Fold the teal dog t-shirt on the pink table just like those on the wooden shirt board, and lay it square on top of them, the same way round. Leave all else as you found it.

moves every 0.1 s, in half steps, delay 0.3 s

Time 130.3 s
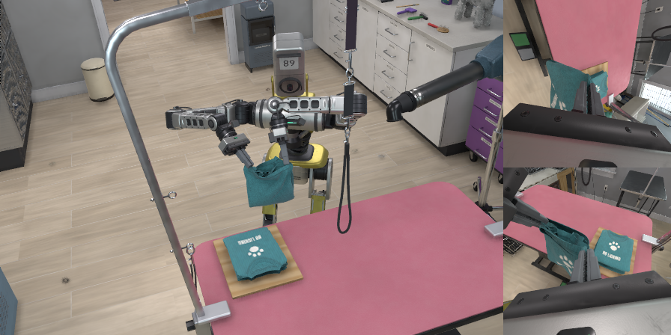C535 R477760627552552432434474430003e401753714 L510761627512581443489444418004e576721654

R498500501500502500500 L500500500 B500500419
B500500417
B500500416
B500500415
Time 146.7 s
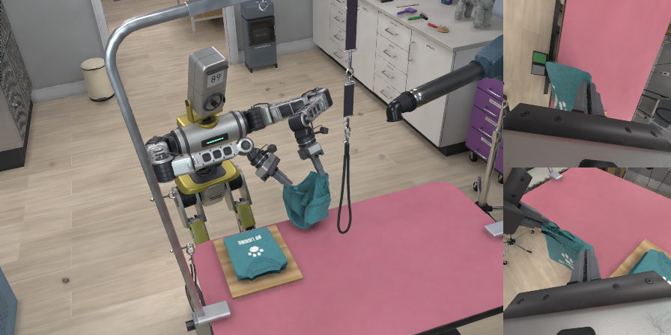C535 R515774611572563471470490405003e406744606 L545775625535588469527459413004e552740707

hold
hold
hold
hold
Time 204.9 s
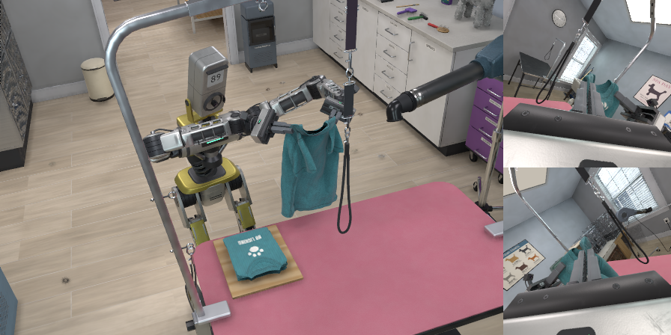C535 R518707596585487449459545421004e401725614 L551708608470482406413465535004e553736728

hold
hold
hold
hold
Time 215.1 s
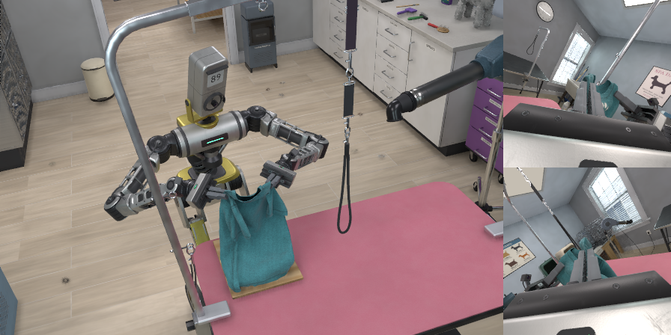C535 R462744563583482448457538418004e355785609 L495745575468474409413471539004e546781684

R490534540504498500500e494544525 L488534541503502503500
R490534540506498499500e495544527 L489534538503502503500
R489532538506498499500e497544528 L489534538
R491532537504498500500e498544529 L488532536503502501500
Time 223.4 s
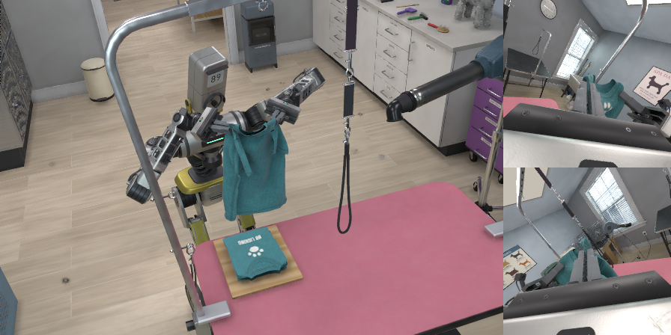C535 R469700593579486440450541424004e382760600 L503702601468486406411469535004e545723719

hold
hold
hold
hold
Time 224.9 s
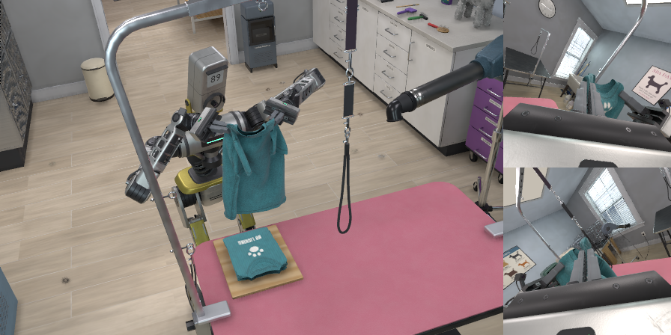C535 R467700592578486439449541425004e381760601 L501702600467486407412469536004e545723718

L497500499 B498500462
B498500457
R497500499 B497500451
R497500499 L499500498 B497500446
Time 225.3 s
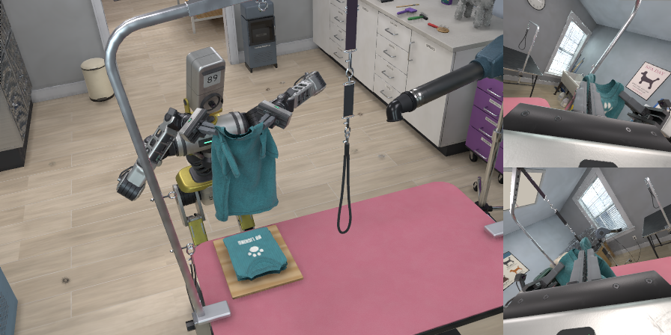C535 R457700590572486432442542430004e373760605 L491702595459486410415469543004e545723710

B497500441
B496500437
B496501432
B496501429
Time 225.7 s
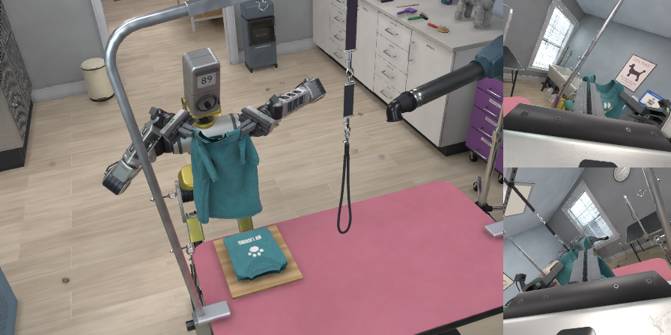C535 R438700589561486422432542439004e358760616 L472702589446486417423469555004e543723695

B496500425
B495500422
L496500502 B495500420
R498500501 B495500418
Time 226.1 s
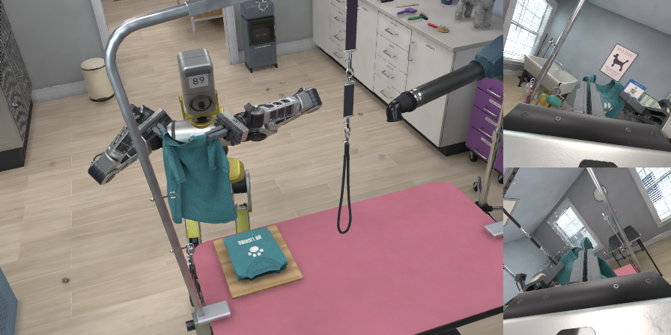C535 R412700591544486411421542454004e340760633 L446702584430486430436469570004e537723674

B495501416
B495501414
B495501413
B495500413
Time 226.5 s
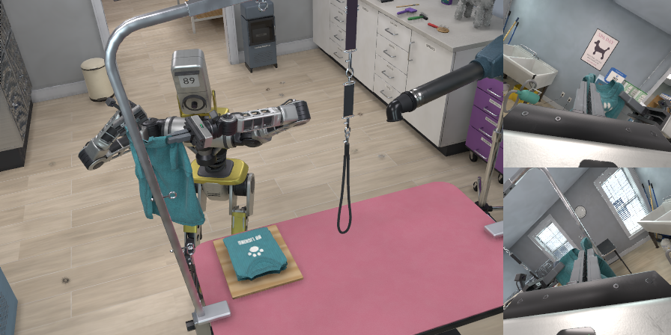C535 R383700601522486403413542474004e324760658 L414702586416486448454469583004e525723651

B495500413
B495500414
B495501414
B495501415
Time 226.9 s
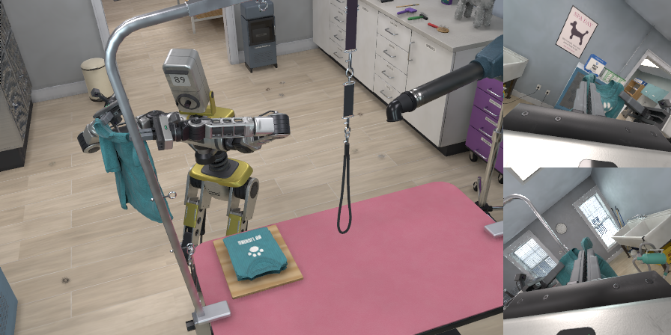C535 R356700618496486401409542498004e313760689 L382702596405486472477469592004e506723631

B495500417
B496500420
B496500423
B496500425
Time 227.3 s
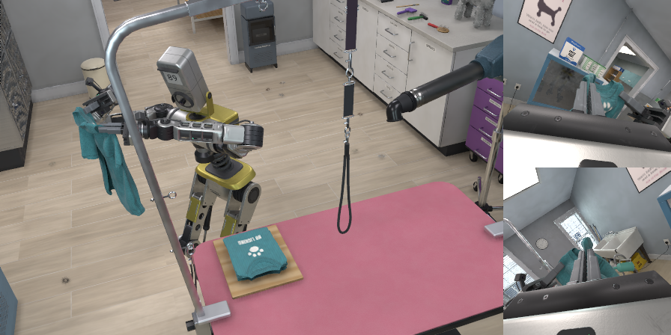C535 R334700642471486405411542521004e311760722 L354702614401486497501469595004e483723616

B496500429
B496501432
B496501437
B496500441
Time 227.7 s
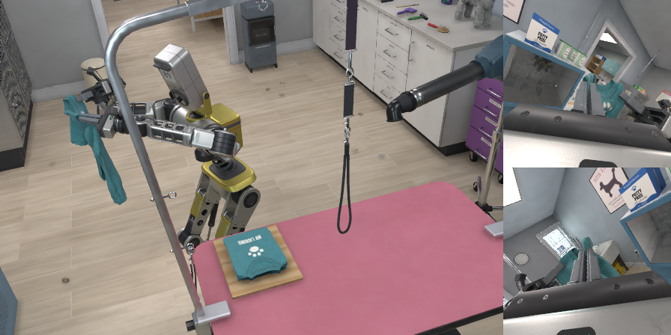C535 R320700667451486414418542540004e316760751 L333702635403486519523469592004e458723609

L502500499 B497500446
R500500500 B497500451
L501500497 B498500456
B498500461
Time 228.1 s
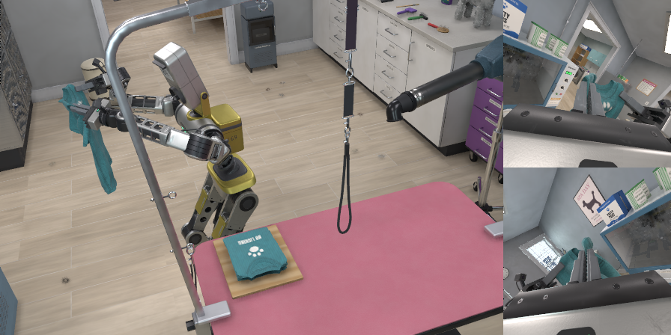C535 R314700690436486425427542554004e325760773 L321702656408486537539469587004e438723606

B498500467
R499500498 B498500474
R501498497 B499500480
L501500497 B499500485
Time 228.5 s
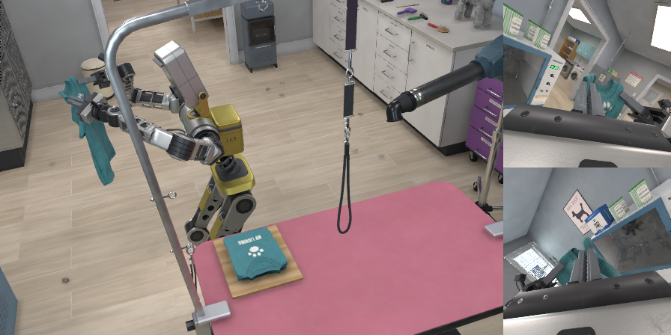C535 R311700705427486434435542563004e334760788 L314702671413486548550469581004e424723607

R499500498 B500500491
B499500497
B493500500
B484500501
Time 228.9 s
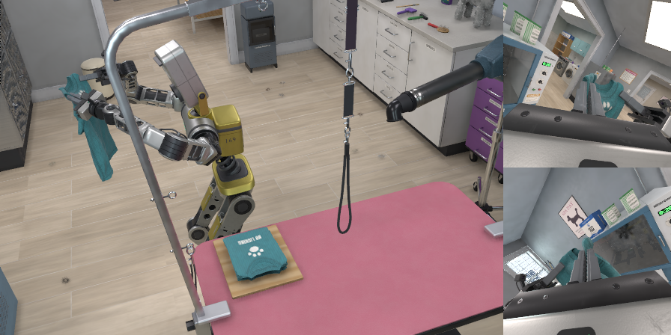C535 R311700712423486438438542567004e339760794 L312702677416486553554469578004e417723608

B475500500
B466500500
B458500500
B451500500
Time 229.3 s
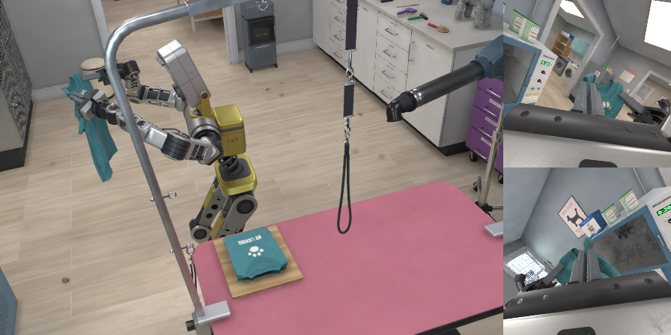C535 R315700713423486438439542567004e342760795 L316702678416486553555469578004e419723609

B445500499
B439500499
B435500500
B432500500
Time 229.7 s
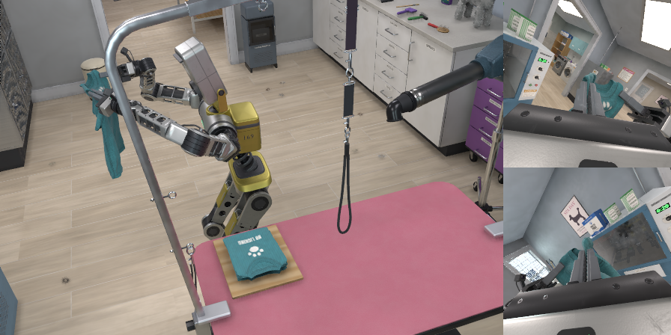C535 R333700717423486438439542567004e358760799 L334702683416486553555469578004e436723613

B430500500
B429500500
B429500500
B431500500
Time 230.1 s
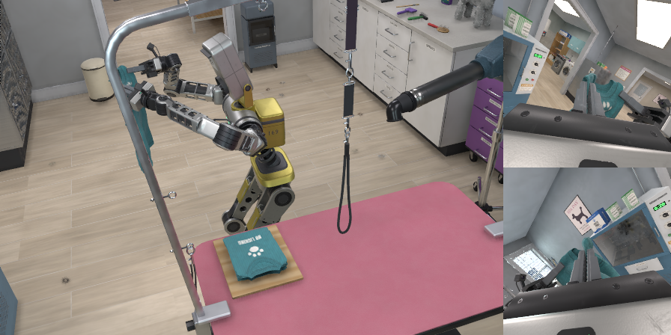C535 R361700724423486438439542567004e385760805 L361702689416486553555469578004e462723619

B434500499
B438500499
B443500500
B449500500
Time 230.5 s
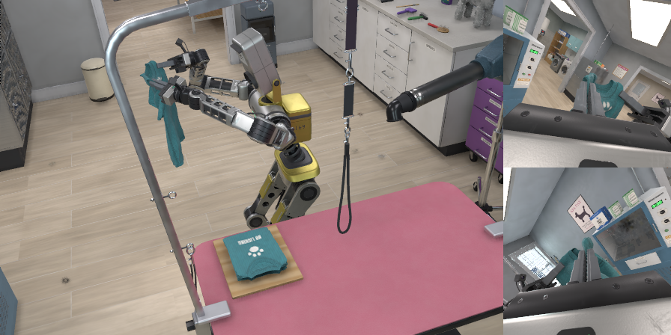C535 R390700731423486438439542567004e415760812 L391702696416486553555469578004e492723626

B456500500
B464500500
B472500500
B481500500
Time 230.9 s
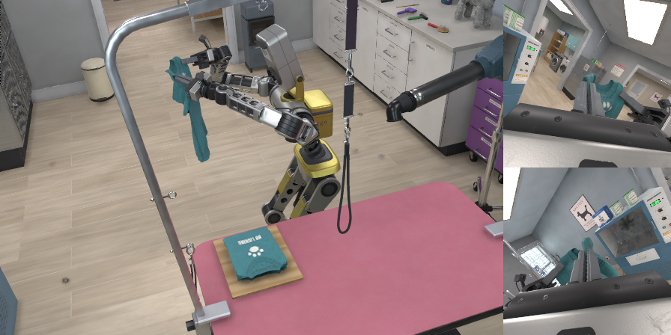C535 R414700736423486438439542567004e439760818 L414702701417486553555469578004e516723631

B491500500
B498500502
B500500508
B500500517
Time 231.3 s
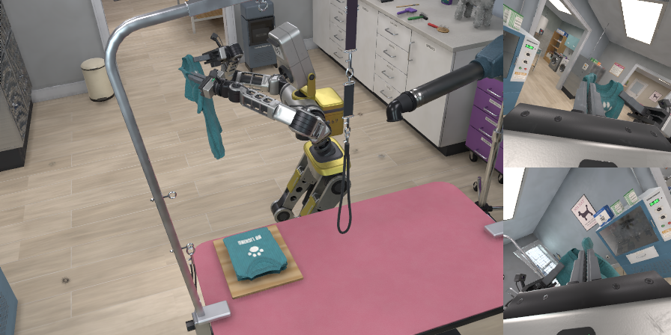C535 R424700739423486438439542567004e451760820 L425702704417486553555469578004e528723634

B500500525
R501500497 L501498497 B500500533
B500500541
L501500497 B500500549
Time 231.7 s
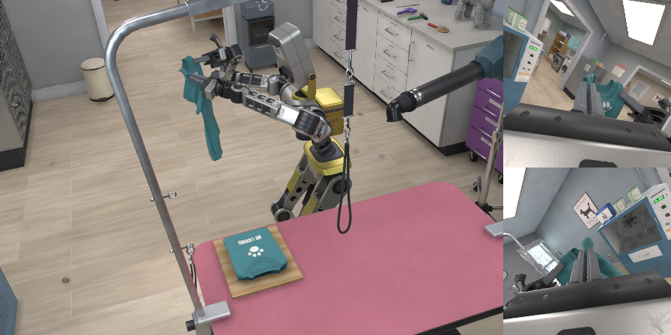C535 R424700734425486436436542565004e450760818 L426702700415486550552469580004e531723634

B499500555
R502500499500498500500 L502500499 B499500561
B500500567
L502500499 B500500572
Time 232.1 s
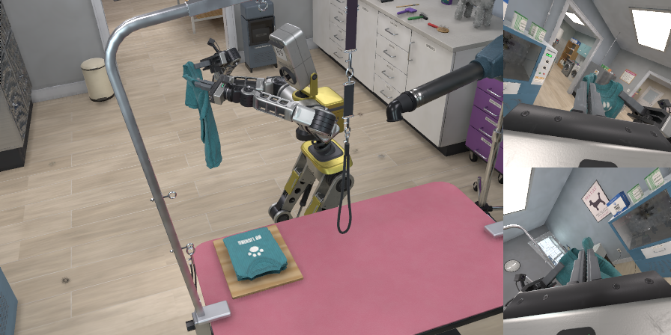C535 R427700718434486427429542556004e443760806 L433702684409486539542469586004e545723633

R499500498 B500500576
B500500579
B500500582
L500500500500498500500 B500500583
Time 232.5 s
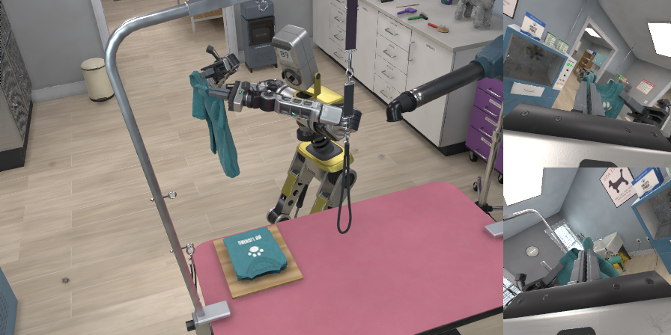C535 R436700695450486414419542540004e434760785 L449702662403486520524469592004e568723634

B500500584
B500500584
B500500583
B500500581
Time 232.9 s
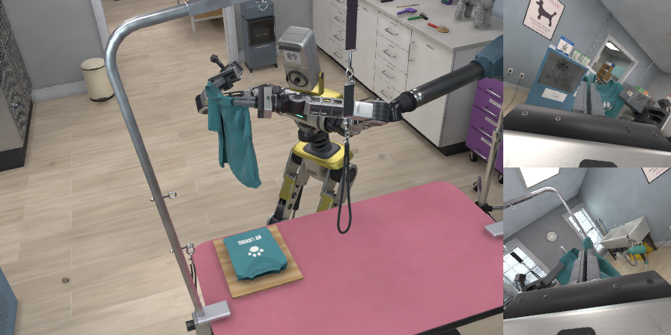C535 R452700669473486405411542519004e428760756 L473702641401486495500469595004e595723642

B500500579
B500500576
B500500571
B500500566
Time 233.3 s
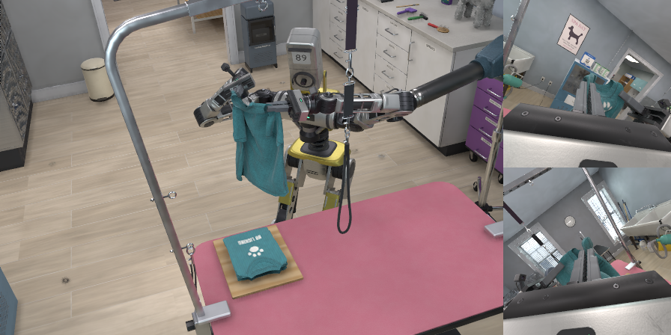C535 R474700648497486401409542497004e430760727 L501702626405486471477469592004e619723657

B500500560
B500500554
B500500547
L497498499 B500500540
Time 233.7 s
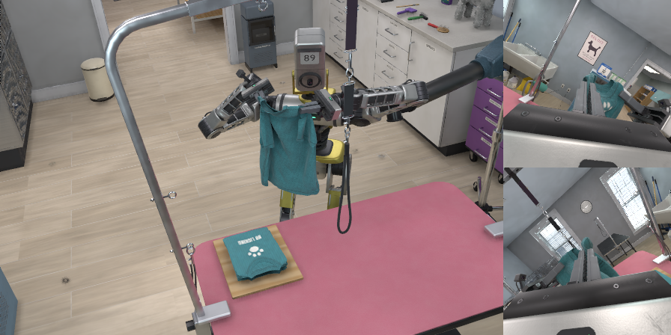C535 R497700635517486402412542478004e437760702 L528702619413486452458469585004e637723674

R498500501 B500500532
L498500501 B500500524
R498500501 L498500501 B500500516
R496500502 L497500499
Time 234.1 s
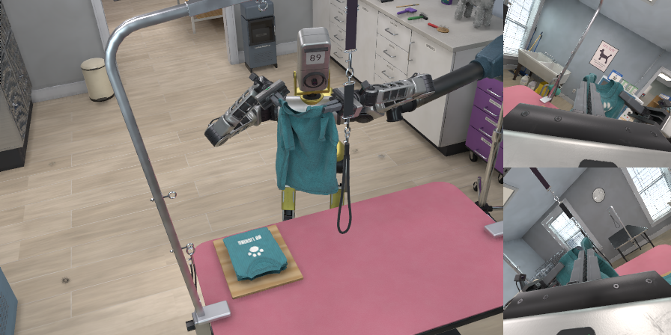C535 R513700629530486406415542467004e445760686 L545702617420486441447469579004e647723688

L497500499
hold
L498500501500502500500
hold
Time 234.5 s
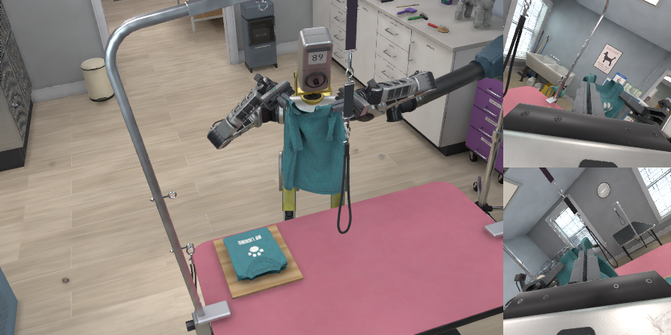C535 R517700628534486407417542464004e448760681 L550702617423486438444469577004e650723693

hold
hold
hold
hold
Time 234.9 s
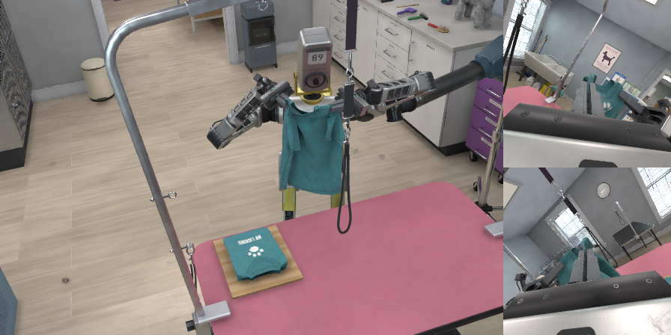C535 R517700628534486407417542464004e448760682 L549702617422486439445469578004e649723693

hold
hold
hold
hold
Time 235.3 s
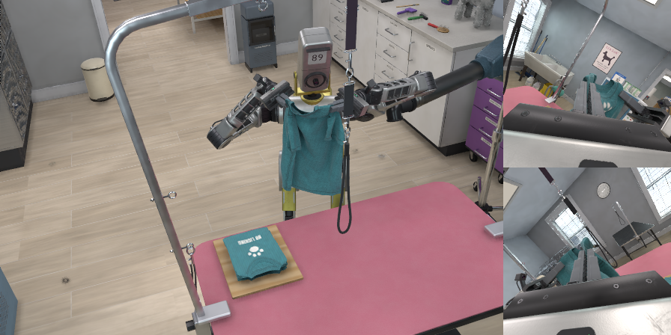C535 R517700628534486407417542464004e448760682 L549702617422486439445469577004e649723693

hold
hold
hold
hold
